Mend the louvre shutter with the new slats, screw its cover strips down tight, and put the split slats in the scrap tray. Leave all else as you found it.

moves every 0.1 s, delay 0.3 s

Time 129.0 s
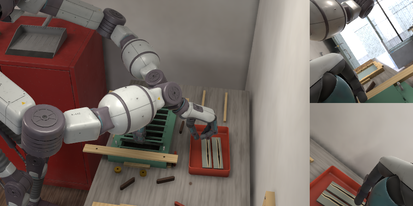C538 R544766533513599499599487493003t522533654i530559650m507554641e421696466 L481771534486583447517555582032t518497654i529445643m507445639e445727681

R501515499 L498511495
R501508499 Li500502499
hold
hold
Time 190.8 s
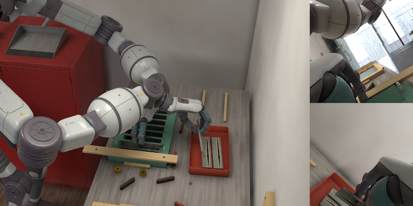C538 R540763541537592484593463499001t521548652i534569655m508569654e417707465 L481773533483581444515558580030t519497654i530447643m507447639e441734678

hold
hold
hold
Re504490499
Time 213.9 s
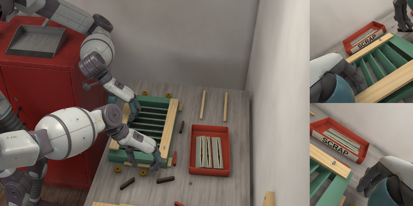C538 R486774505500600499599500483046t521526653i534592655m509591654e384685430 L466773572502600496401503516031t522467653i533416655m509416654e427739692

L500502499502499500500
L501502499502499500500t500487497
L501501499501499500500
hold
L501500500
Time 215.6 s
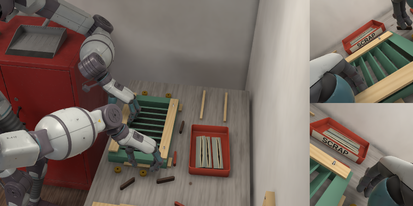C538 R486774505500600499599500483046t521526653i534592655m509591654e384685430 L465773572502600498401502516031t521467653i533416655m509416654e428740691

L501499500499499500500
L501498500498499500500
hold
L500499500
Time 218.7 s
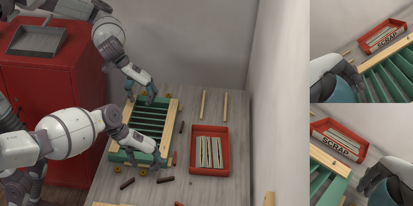C538 R486774505500600499599500483046t521526653i534592655m509591654e384685430 L486765594501600498401501516046t521475653i533409655m509409655e426723710

L543501547e491478521
L536509540e492486515
L528516530
L516523517501500500500
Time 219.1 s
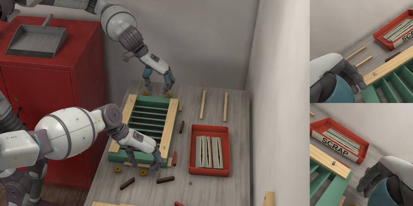C538 R486774505500600499599500483046t521526653i534592655m509591654e384685429 L504765614501600500401501516046t521475653i533409655m509409655e422713721

L506523507
L501515501
L500506500500500499500
L500500500
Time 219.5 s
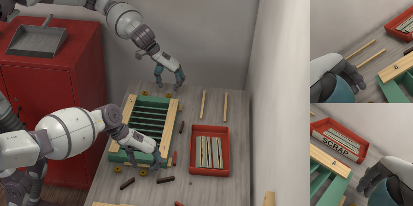C538 R486774505500600499599500483046t521526653i534592655m509591654e384685429 L512773623500600501401500516046t521475653i533409655m509409655e420713723

hold
hold
R499509500 L500509500
R499518500e502506502 L501517500
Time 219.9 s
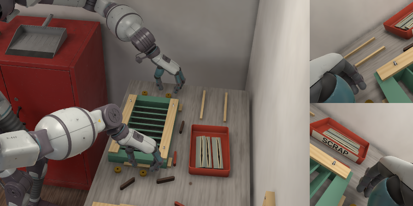C538 R486774505500600499599500483046t521526653i534592655m509591654e384685429 L512774623501600501401501516046t521475653i533409655m509409655e420713723

R498522500 L500521500
R499518500 L501517500
R499514500 L500513501
R499511500 L500510501
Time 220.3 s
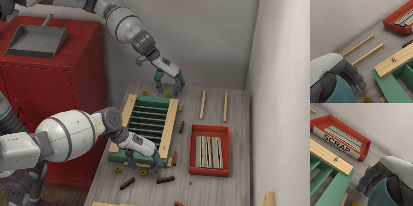C538 R486780505500600499599500483046t521526653i534592655m509591654e385687430 L512779623501600501401501516046t521475653i533409655m509409655e419715722

R500505500 L500505500
hold
Rt500499500 Li501499500
Rt500499501
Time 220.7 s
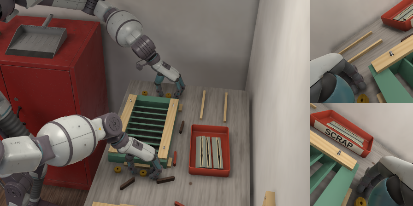C538 R486784505500600499599500483045t521526653i533591654m509591654e384689431 L512783623501600501401501516046t521475653i533410655m509409655e419717721

hold
Rt500502500i500497500m500497500 Lt500496500i500504500m500504500
Rt500504500i500496500m500496500 Lt500495500i500505500m500505500
Ri500496500m500496500 Li500506500m500505500
Rt500504500i500496500m500496500 Lt500495500i500506500m500505500
Rt500505500i500496500m500496500 Li500506500m500505500
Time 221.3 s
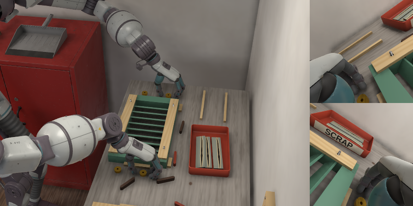C538 R486783505500600500599500483043t521526653i534590654m509589654e385689431 L512783623501600501401501516043t521474653i534412655m509412655e419717721

Ri500496500m500496500 Lt500496500i500506500m500505500
Rt500505500i500495500m500496500 Lt500495500i500506500m500505500
Rt500506500i500496500m500496500 Lt500494500i500506500m500505500
Ri500495500m500496500 Lt500494500i500506500m500505500
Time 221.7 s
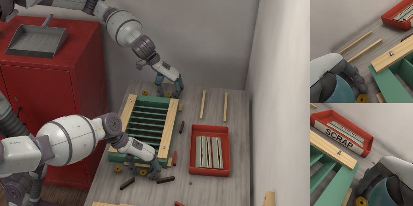C538 R486783505500600500599500483036t521528653i534585654m509584654e385689431 L512783623501600501401501516034t521472653i534419655m509418655e419717721

Rt500507499i500495500m500496500 Lt500493500i500506500m500505500
Rt500507499i500495500m500496500 Lt500493500i500506500m500505500
Rt500507499i500495500m500496500 Lt500492500i500506500m500506500
Rt500505500i500495500m500496500 Lt501491499i500507499m500506499
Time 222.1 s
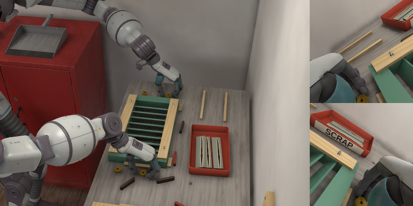C538 R486783505499600500599500483028t521531654i534579655m509580654e385689431 L512783623501600501401500516024t521468654i534426655m509424655e419717721

Rt500505500i500495500m500496500 Lt501494499i499503499m500501499
Rt500503500i500499500m499500500 Lt501489497i499504498m499502498
Rt501508498i499498499m499498499 Lt502484496i498505498m499504498
Rt502513496i499495498m499496498 Lt502480495i498508497m499507497
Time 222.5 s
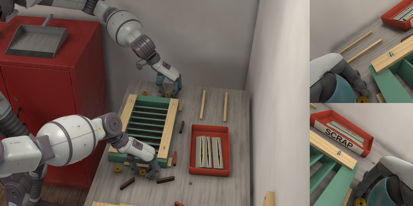C538 R486783505500600500599500483020t521535654i534574655m509576654e385689431 L512783623500600501401500516018t521467655i535430655m509428655e419717721

Rt502515496m500494498 Lt502482495
R501498500t501515496i499492497m500493497 L501498500i498509497
R501488500t501514497 L500488500e501493503
R501474500500499500500t501511497i499493498m500493498 L501474499500499499500e503488504
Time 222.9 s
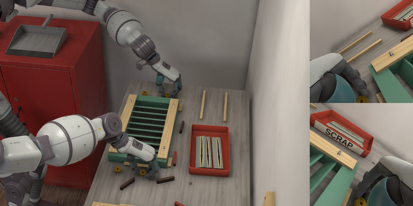C538 R486783505500600500599500483018t521537653i534574655m509576654e385689431 L512783623500600501401500516016t521464654i534429655m509428654e419717721

R501461501t502509498i499495499m500495498 L500461499e505484504
R503462504500496500500 L500462495500496500500
R509472510500491500500t502510498 L501473489500491500500
R518487517500485500500e514488505 L504487480500485501500
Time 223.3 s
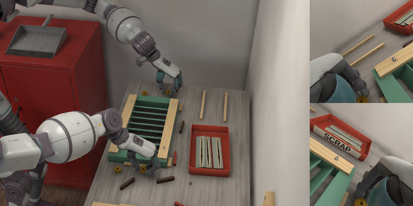C538 R486774505500600500599500484018t521537653i534573654m509576654e384685429 L512774623502600501401501516015t521463653i534429655m508427654e420713722

R525497522500480500500 L506497473500480501500
R528501525500477501500t501511497 L507501469500477500500
R528502526500476501500t501513497i499494498m499494498 L506502468501476500500
R527501526500476500500t502514497m499493498 L505501468501476500500
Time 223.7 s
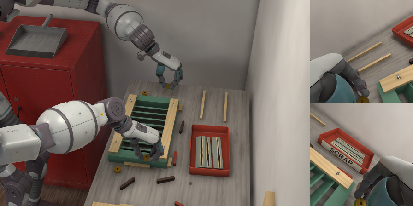C538 R492767511500600499600500503018t521537653i534574655m509576654e388680431 L513766616501600500400501497015t521463653i534429655m508427654e426717715

R526502525501476500500t502514496i499493497e528489519 L504502469501476500500t501485496m500507497e523521449
R523501522501479500500m500493497e526489518 L504502472501479500500e520516454
R519500517501484499500e521492515 L504501478501483500500
R511502511501490499500 L502502486501489500500
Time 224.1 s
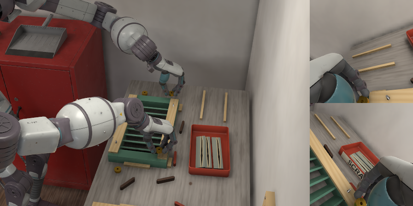C538 R503768522499600499593501536017t521537653i534573655m509575655e400676438 L515767604501600500407501464015t521463653i534429655m508427654e435728695

R505500505
R501499501500499500500t502512497i499495499m500494498 L500499498
Rt502510498i499496499m500495498
L500501500
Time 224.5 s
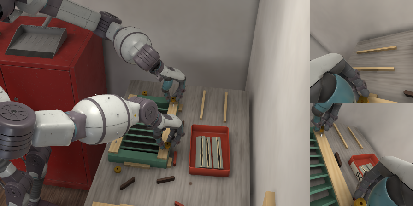C538 R509768527500600499586500550017t521537653i534573654m509575654e406674443 L517767598501600500414501449015t521463653i534429655m509427654e440731684

Rt501510498
hold
R498500501 L501501499
R494500503 L502502497
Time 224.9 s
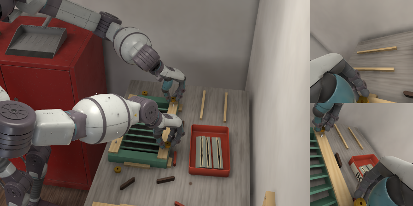C538 R509768527500600499586500550018t521537653i534574654m509575654e406674443 L517767598501600501414501449015t521463653i534429655m509427654e440731684

R491501504 L503503494
R492503504 L502503494
R495504502 L500503495
R498503501 L499503497
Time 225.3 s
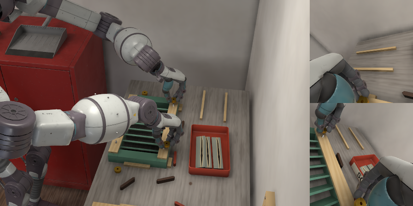C538 R507768528500600499586500550018t521537653i534574654m509575654e405675442 L517768596501600501414501449015t521463653i534429655m509427654e440732683

R500503500 L499505498
R500503500 L499506498
R500504499 L499506498
R501503499 L499507498
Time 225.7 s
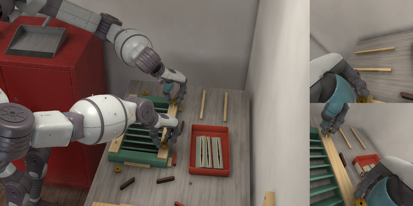C538 R505769529500600499586500550018t521537653i534574654m509575654e405676442 L518769596501600501414502449015t520463653i534429655m509427654e440732682

R501504499 Li498510496
L499506498
R500500500
hold
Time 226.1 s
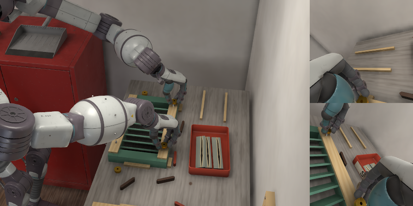C538 R505771529500600499586500550018t521537653i534574654m509575654e405676442 L518770596501600501414501449015t519462653i534429655m509426655e440733682

hold
L499500498
L499497498
L499497498
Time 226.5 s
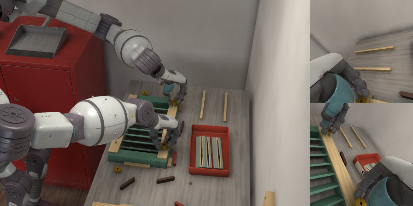C538 R505771529500600499586500550018t521537653i534574654m509575654e405676442 L518770596501600501414501449014t519462653i535430655m509426655e440733682

R500499500 L499498499
hold
L499502499
L500506499t502491498i499504499
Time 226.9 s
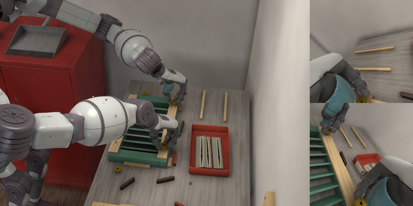C538 R506771529500600499586500550018t521537653i534574654m509575654e405676442 L518769596501600501414501449012t519462653i534431654m509427654e440732682

L500506499
L499507499
L499508499t503491498i499504499m500506499
hold
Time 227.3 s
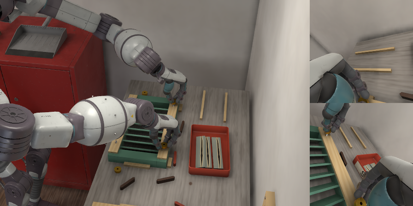C538 R505771529500600499586500550018t521537653i534574654m509575654e405676442 L518769596501600501414501449003t520455652i534434653m508430653e440732682

hold
L499508499
Li498506498m500508496
hold
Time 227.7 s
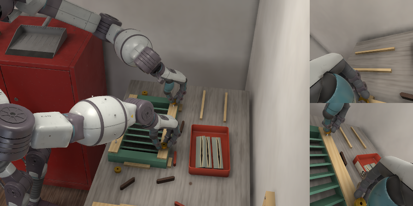C538 R505771529500600499586500550018t521537653i534574654m509575654e405676442 L518769596501600500414501449003t520455652i534434654m509429655e440732682

L499507499
L499504499
L498502498
L498502497
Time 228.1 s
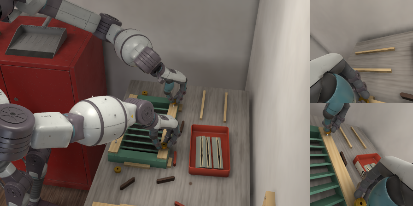C538 R505771529500600499586500550018t521537653i534574654m509575654e405676442 L518769596501600500414501449003t520455652i533434654m509430654e440732682

L498503496
L498504497
L498505498i499505498m499505498
L498507498
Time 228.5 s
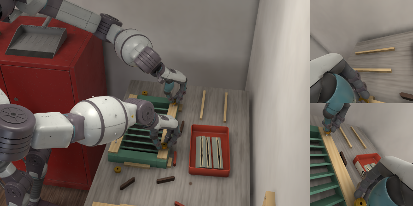C538 R505771529500600499586500550018t521537653i534574654m509575654e405676442 L518768595501600501414501449003t520455652i533434654m509430653e440732682

L498508498
L498509497
Le499500500
hold
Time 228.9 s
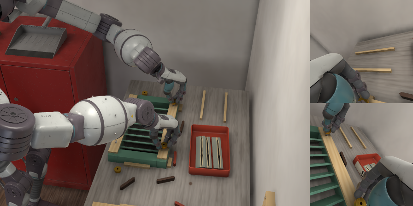C538 R505771529500600499586500550018t521537653i534574654m509575654e405676442 L518768595501600501414502449002t520455652i534435654m508430653e440733682

L499509498
hold
hold
L499506498
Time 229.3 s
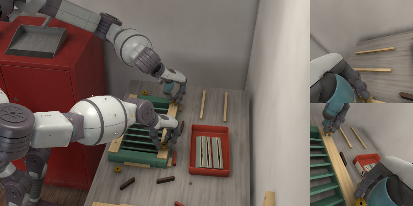C538 R505771529500600499586500550018t521537653i534574654m509575654e405676442 L518769595502600501414502449002t520455652i534435654m508430653e440732682

L498503498
L498502499
hold
L498503499
